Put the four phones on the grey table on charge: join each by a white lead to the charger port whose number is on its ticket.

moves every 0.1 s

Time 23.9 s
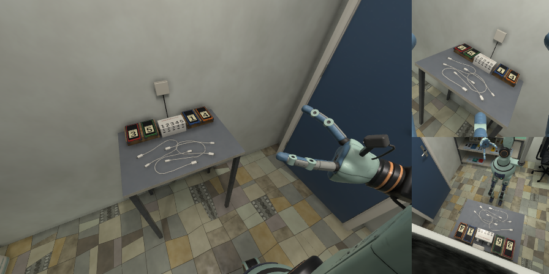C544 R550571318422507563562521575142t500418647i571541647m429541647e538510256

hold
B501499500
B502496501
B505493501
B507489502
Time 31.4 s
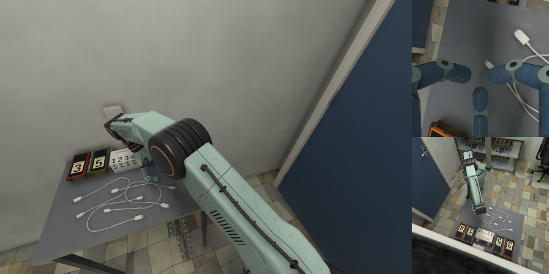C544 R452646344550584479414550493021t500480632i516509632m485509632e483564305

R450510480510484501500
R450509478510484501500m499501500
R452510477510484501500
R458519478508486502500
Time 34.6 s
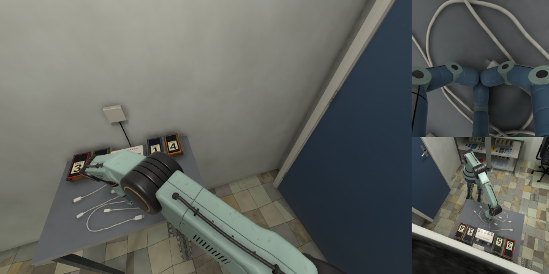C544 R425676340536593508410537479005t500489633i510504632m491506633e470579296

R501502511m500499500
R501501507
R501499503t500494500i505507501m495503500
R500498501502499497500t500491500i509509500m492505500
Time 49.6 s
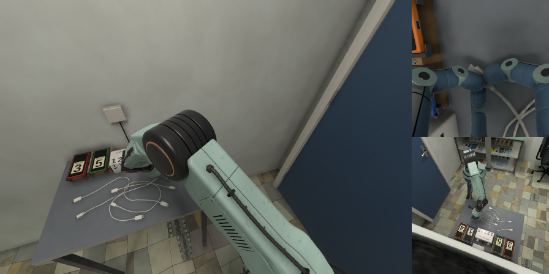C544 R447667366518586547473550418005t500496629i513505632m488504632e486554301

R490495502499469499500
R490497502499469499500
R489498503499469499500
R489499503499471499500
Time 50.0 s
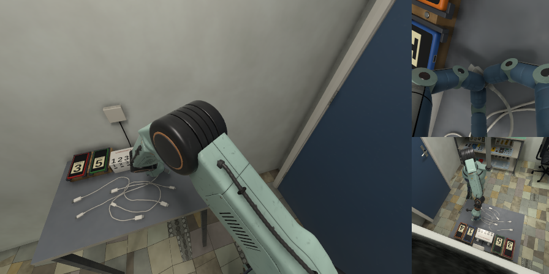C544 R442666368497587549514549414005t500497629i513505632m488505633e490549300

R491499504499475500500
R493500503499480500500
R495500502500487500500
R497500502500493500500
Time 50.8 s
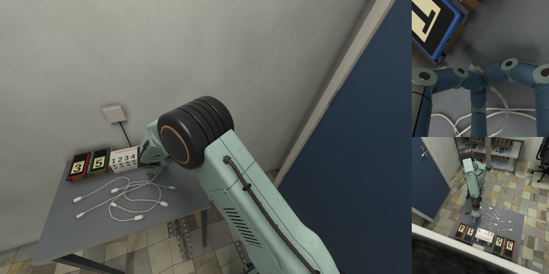C544 R439666369485588546537548420005t500497629i513505632m488504633e493548302

R498500511
R497500516500500501500
R497501517500501501500
R497500515
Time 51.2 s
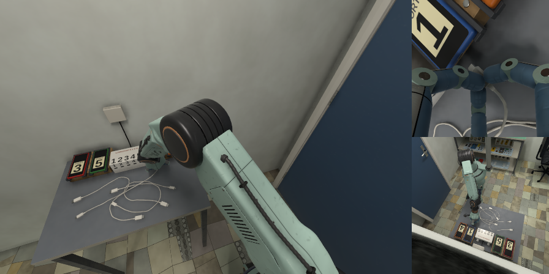C544 R438666376485588546536548420005t500497629i513505632m488504633e493551305

R497500511m511499494
hold
hold
R500499500
hold
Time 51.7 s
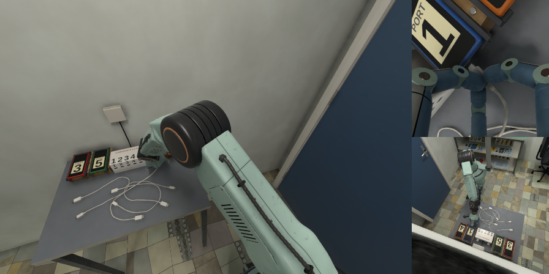C544 R437666378485587546536548420005t500497629i513505632m488504633e493552306

hold
R498501501
R497502502
R498501503m511500493
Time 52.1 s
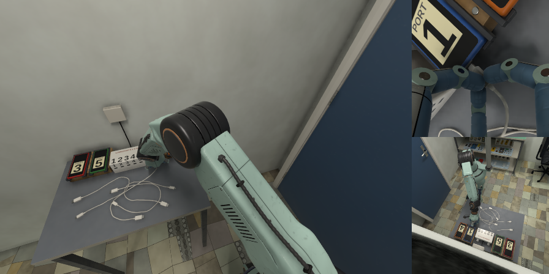C544 R436667378485587546535548420005t500497629i513505632m488505633e493553306

Rt500499501
R500500502t500501500i491498495m509498495
hold
R499501502
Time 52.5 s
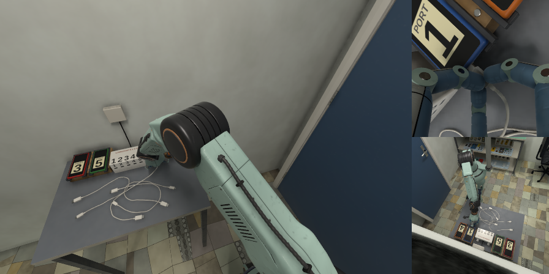C544 R436666379485587546536548420004t500497630i513505632m488505633e492554306

R499501503
Rm509497494
R499500502
Rt500496501i494499497m505499496
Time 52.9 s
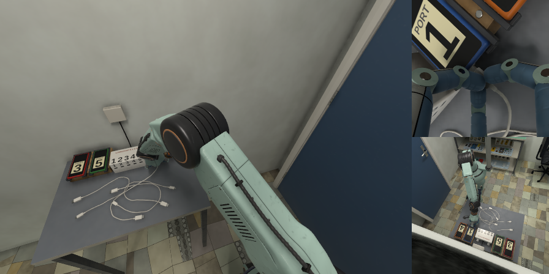C544 R436667380485587546536548420004t500497630i513505632m487504633e492554307

R500500500t500488503i500502499m500503499
Rt500485504i504504500m496505500
R501499500501500500500t500487502i505505500m495506500
R501499499503501501500
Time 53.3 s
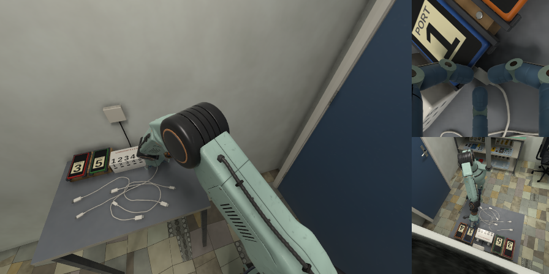C544 R436666380485587547535549421021t500482633i516509632m484509632e492554306

R501499498505502503500i502502500
R501500498506502503500
R501500497506501503500
R501501496506502503500
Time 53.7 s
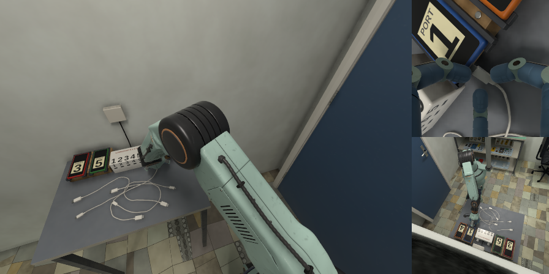C544 R437666379482582555531558424024t500480633i517510632m482510632e492552305

R502501495506502504500
R502501494507502504500
R503501493509503505500
R503501493510503505500
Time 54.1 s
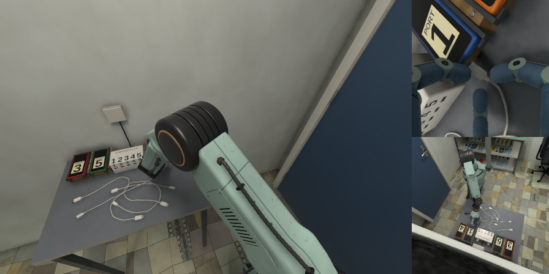C544 R438666376479573565524568431024t500480633i517510632m482510632e491552303

R502500494511503506500
R501500496
hold
R499499500501500500500
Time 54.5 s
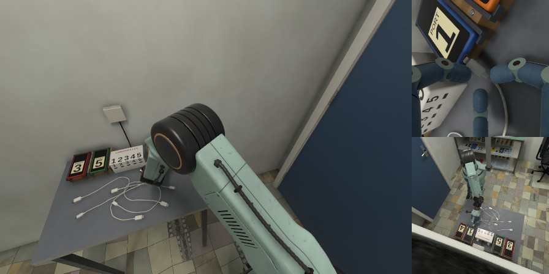C544 R438666375478567571520574436024t500480633i517510632m482510632e490552302

hold
R500500500
R500501501501500501500
R498502505506502502500
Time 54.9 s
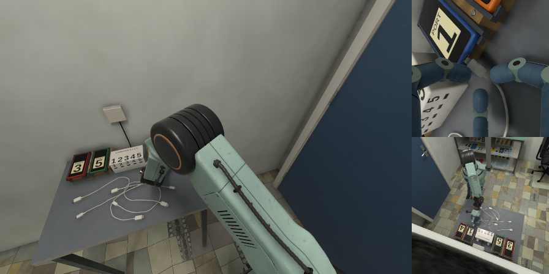C544 R438666376477565573519576438024t500480633i517510632m482510632e489552302

R496503508511504503500
R494505509514505504500
R495506508516505504500
R497508506515504504500
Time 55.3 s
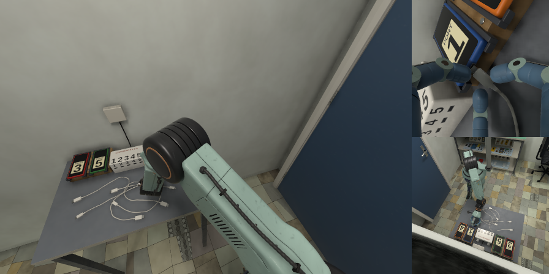C544 R436668380480547586511588454024t500480633i517510632m482510632e484561303

R497508503513503503500
R499505501508502502500
hold
hold
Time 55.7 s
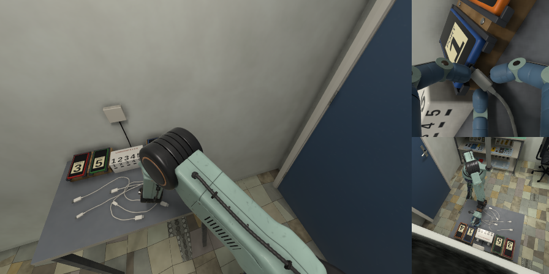C544 R435669380481538590508592462024t500480633i517510632m482510632e480568304

Rt500506500i496497500m504498500
hold
Rm504498500
Rt500499500i496498500m504498500
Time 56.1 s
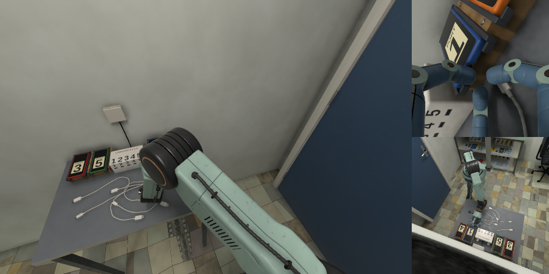C544 R435669380481538590508592462015t500486633i514508632m486508632e480568304

Ri496498500m504498500
Ri496498500m504497500
Rt500500499i498499500m502499500
Rt500503498i498499498m502498498
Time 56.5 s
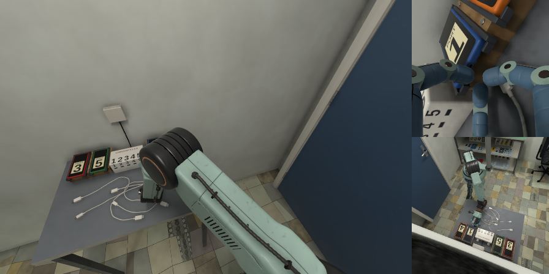C544 R435669380481538590508592462011t500484632i510506632m490506632e480568304

Rt500505500i498499500m502499500
hold
Rt500504501
Rt500502499i497498498m503498498
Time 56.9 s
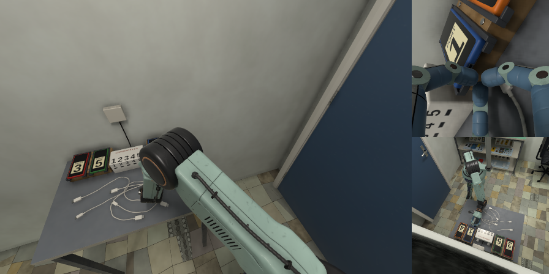C544 R435669380481538590508592462005t500489633i509505632m491505632e480568304

R500500500499500499500t500504497i493496495m507496495
R500499500494499498500t500501500i500500501m500500501
R500497501489498498500
R501497501486498497500
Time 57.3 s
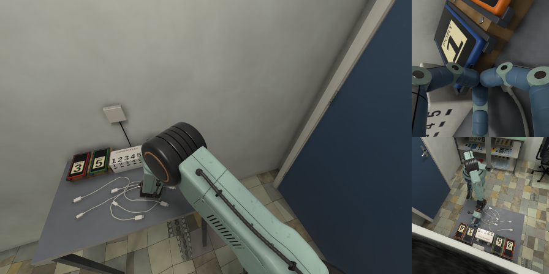C544 R435669380480548585511588453002t500490632i508504633m492504633e482564304

R502497500486497496500m499501500
R501497499486497496500
R501497500486498496500
R501496501486498496500
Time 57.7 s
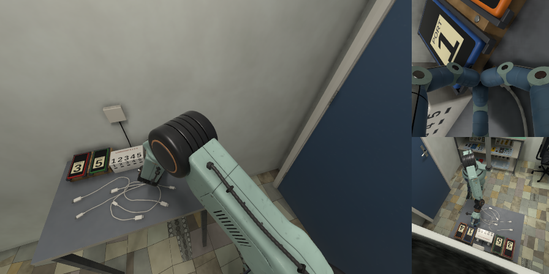C544 R436668380481566573517575436003t500490632i508505633m491505632e487557304

R501496501486497496500
R500496501486497496500
R500496501487497496500
R499497500492498498500
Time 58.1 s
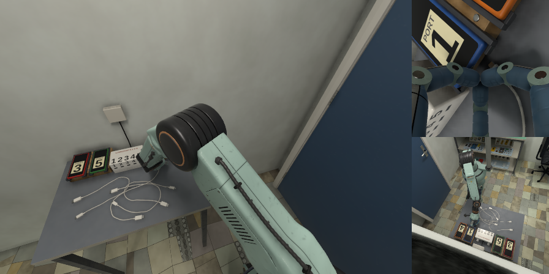C544 R436667380482579558524561424003t500490632i508505633m491505632e491554305

hold
hold
hold
R502498495t500490500i509505499m491505500
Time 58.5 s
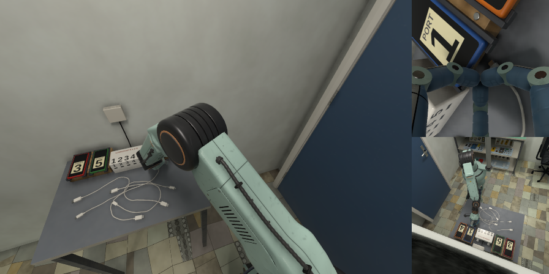C544 R436667380482580557524560424003t500490632i508505633m491505632e491553305

R505496488501500500500
R507493481503500501500i508505500
R507491478503500501500
R506492480502500501500
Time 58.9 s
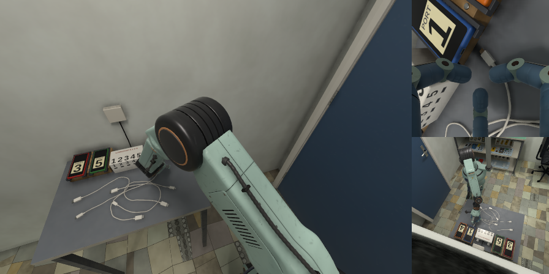C544 R438663372481578560523563426023t500481632i517510632m483510632e492548301

R505495485502500501500
R503498492
hold
R500500500
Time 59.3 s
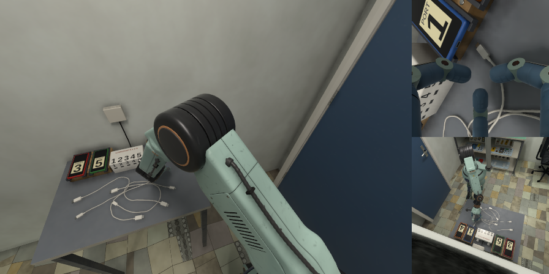C544 R440663369480576561523564427024t500480632i517510633m483510632e493545299

hold
Rt500504500i497498500m504498500
R499504501499502499500t500502499i497498498m503498498
R497509503498505499500t500503500i497498500m503498500
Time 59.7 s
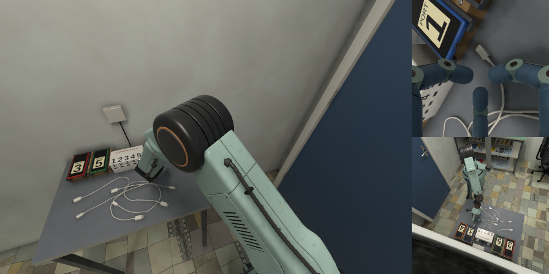C544 R439664369482577561522563426018t500483632i515509632m485509632e493546299

R495517505497508499500t500501500i498499499m502499499
R494522507496510499500t500501501i499500501m501500501
R495523508496508499500t500501499i498499499m502499499
R497520508498504499500t500499500i501500500m499500500
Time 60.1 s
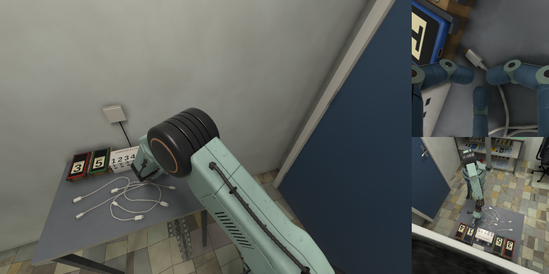C544 R437673372491581558513559420015t500484632i513508632m487508632e488554302

R499515506499502500500t500500501i500500501m500500501
R500510503t500500501i501500501
R500504501
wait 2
R500501501t500505500i496498500m504498500
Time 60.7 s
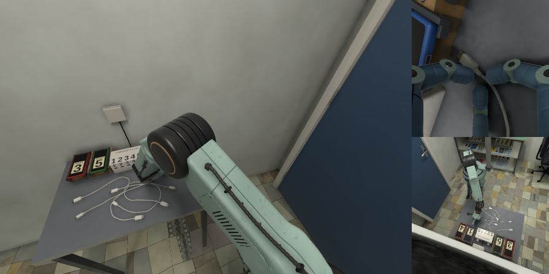C544 R437676373491581558512559420016t500484633i514507632m486508633e486558304

hold
Rt500505500i496498500m505497500
Rt500505500i495498500m505497500
Rt500505500i495498500m505497500
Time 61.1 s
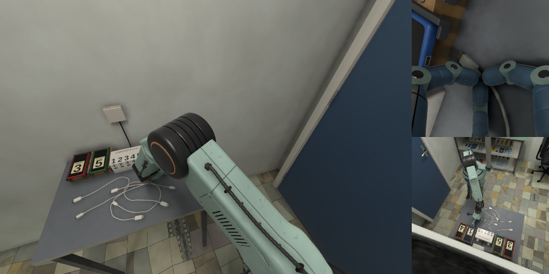C544 R437676373491581558512559420005t500490633i510505633m491505633e486559304

Rt500505500m505497500
Rt500505500i495498500m504498500
Rt500503498i497498498m504498497
Rt500504496i494497496m506496495
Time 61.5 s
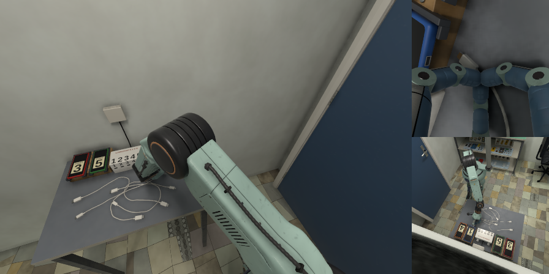C544 R437676373491581558512559420000t500493634i507504634m493504635e486559304

Rt500507495i491495494m509494493
R501500499500501500500t500508495i491495493m510494493
R503498498500503500500
R507498495500506500500
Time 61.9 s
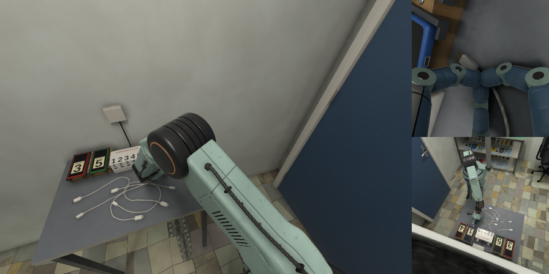C544 R438676373492581558511559420000t500493634i507504634m494504634e486558304

R512499492500511500500
R517500491500514500500
R518499490500516500500
R518500489500516499500
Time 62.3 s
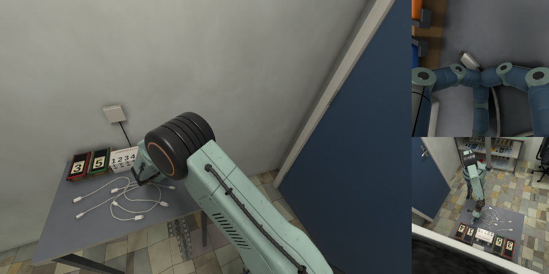C544 R445676369503581559495559419000t500493634i507504634m494504634e486557302

R517500489500516499500
R515500492500513499500
R511500495500509500500
R506501497500505500500
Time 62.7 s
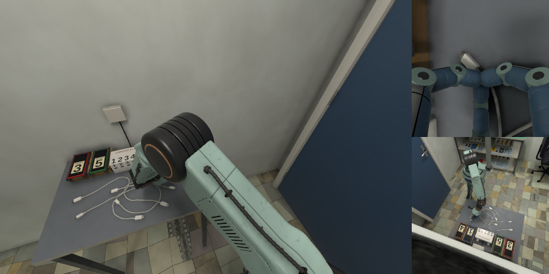C544 R451676365514581557480559422000t500493634i507504634m494504634e485556301

hold
Rt500505496i492495494m507495494
Rt500498498i499499497m499499496
R500499500t500489500i507504498m491504498
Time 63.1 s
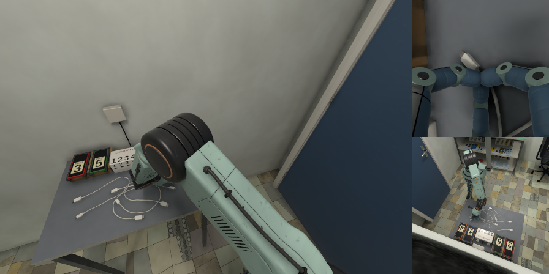C544 R452676365515581557479559422000t500493633i507504633m494504634e485556301

R500497500t500487500i510506499m488506499
R501496504499500500500i510506501
R503495511497500501500
R504497516495500501500t500499499
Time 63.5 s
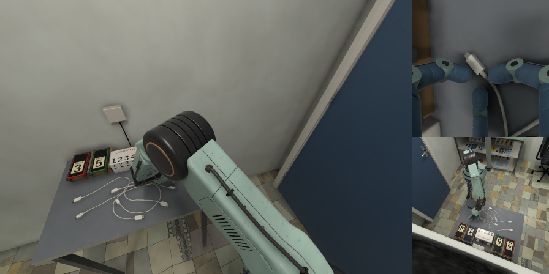C544 R452674367515582555478557421023t500480633i516509632m483509633e486555302

R504500517494500502500
R503502512495500502500
R501501506
hold
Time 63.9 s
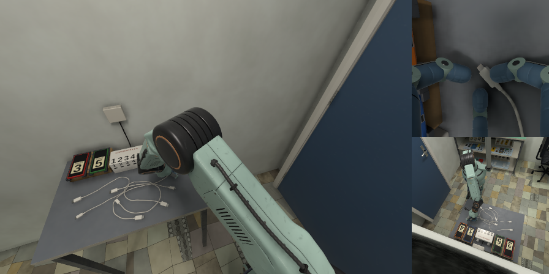C544 R454675372513586550477551417024t500480632i517510633m482510633e489556305

hold
R500500499500502500500
R500500499500504500500
R501500499500507500500
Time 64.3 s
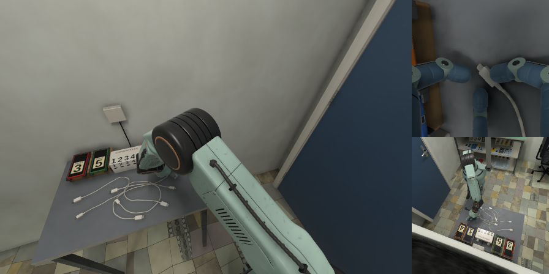C544 R454675372515586549474551418024t500480632i517510633m482510633e489556305

R501500499500510499500
R501501499500508499500
R500500499500505500500
R501500499500503500500
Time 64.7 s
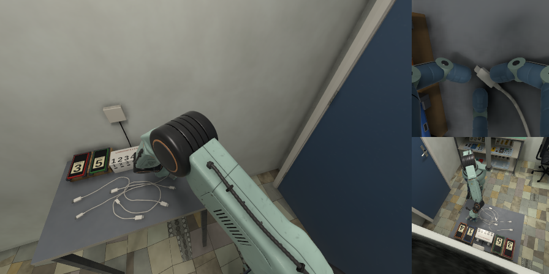C544 R454675371521586547466551421024t500480632i517510633m482510633e487558305

hold
hold
hold
R499502500500499500500
R499504500
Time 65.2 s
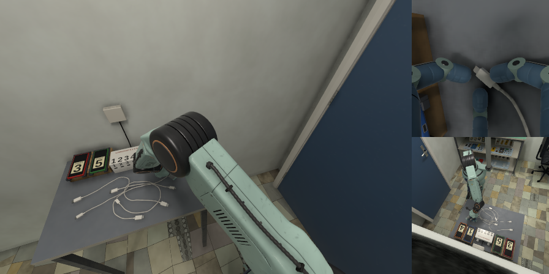C544 R454675371521586547466551421024t500480632i517510633m482510633e487558305

R499504500
R499503500
R499503500
R500502500
Rm500501500
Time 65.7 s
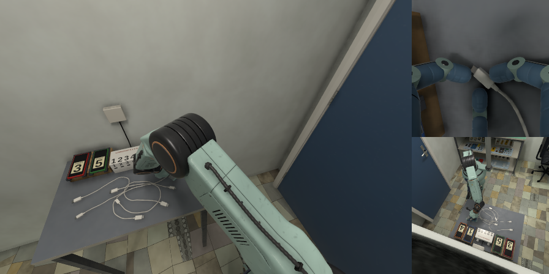C544 R454677371521586547466551421023t500480632i517509632m482509632e486559305

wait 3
Rt500505501i496499501m504499501
Rt500505500
Ri496498500m504499500
Rt500504500i495498500m505498500
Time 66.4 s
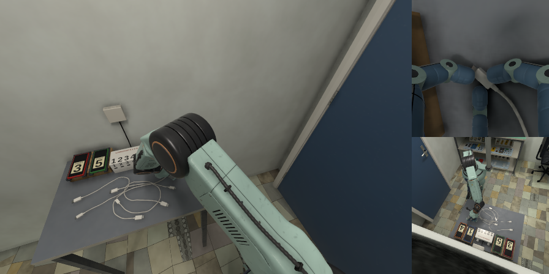C544 R454677371521586547466551421016t500485633i514508633m486508633e486559305

Rt500504500i495498500m505498500
Rt500504500
Rt500504500i500501500m500501500
Rt500504500i500501499
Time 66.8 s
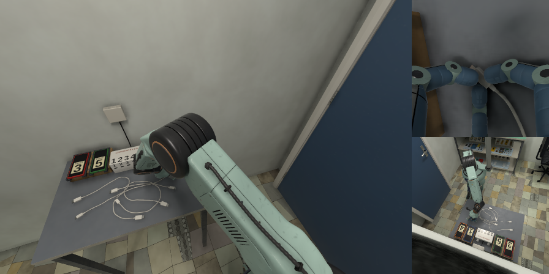C544 R454677371521586547466551421010t500489633i513506634m487506634e486559305

Rt500505500
Rt500505500
Rt500500499i497499499m503500499
Rt500501498i494498497m505498497
Ri494497497m506497497
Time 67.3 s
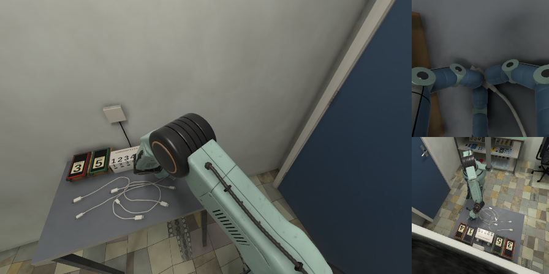C544 R454677371521586547466551421008t500493632i513506633m487507633e486559305

R500499500t500502498i494497496m506497496
R500497500i493498496m507497496
R500495500i492498495m508498495
R500495500t500502499m509498495
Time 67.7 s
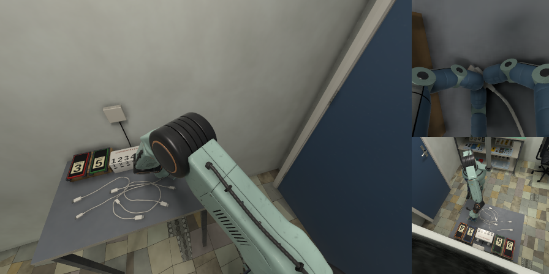C544 R454676371521586547466551421006t500495630i513505632m487505632e487559305

R500494500i491498495
R500492500
R500490500
R500491500
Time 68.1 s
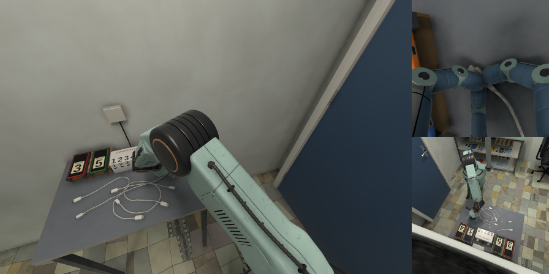C544 R454672371521586547466552421005t500496629i513505632m487505632e488556304

R500495500
hold
hold
R499498499500497500500
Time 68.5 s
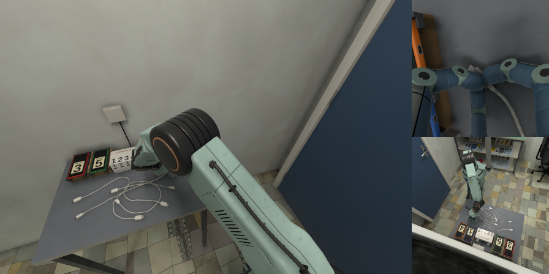C544 R454671371521586547466551421005t500496629i513505632m487505632e488556304

R497496498500494500500
R495493497499489500500
R492491497499484500500
R488490497499479500500
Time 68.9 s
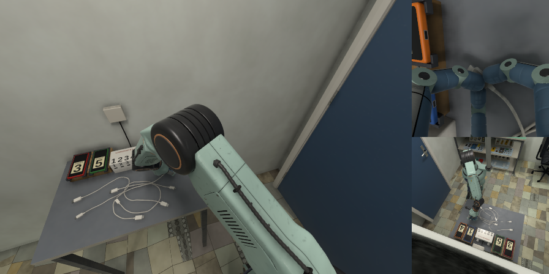C544 R452668370513586549479551417005t500496629i513504632m487505632e490552302

R485491497499475500500
R483494499498474500500
R482496500498474499500
R484499501499477499500
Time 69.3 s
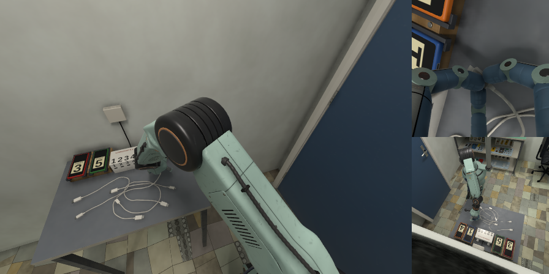C544 R444666370496587549512549414005t500496629i513504632m487505632e492548301

R487500502500481500500
R491500502500487501500
R495500501499492500500
hold
